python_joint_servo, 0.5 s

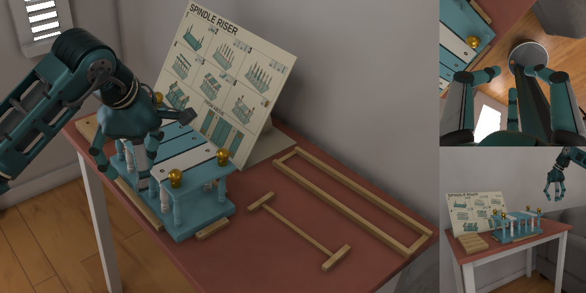R joints -75 7 114 8 -86 168, 161 366 238, 0 -6 -100, -1 -100 6, 49, tips 0 -33 152, 28 16 152, -29 17 153. Torso joints 823. Base. Camera 609 -45 763, -44 65 -62, 82 57 1
arm.servo_j([-1.315, 0.129, 1.998, 0.146, -1.502, 2.929])
arm.gripper.move(0.049)
arm.move_thumb(0.000, -0.033, 0.152)
arm.move_index(0.028, 0.016, 0.152)
arm.move_middle(-0.029, 0.017, 0.153)
torso.move(0.823)
base.move(0.000, 0.000, 0.000)

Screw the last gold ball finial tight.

arm.servo_j([-1.348, 0.043, 2.085, 0.136, -1.451, 2.956])
arm.move_middle(-0.029, 0.017, 0.152)
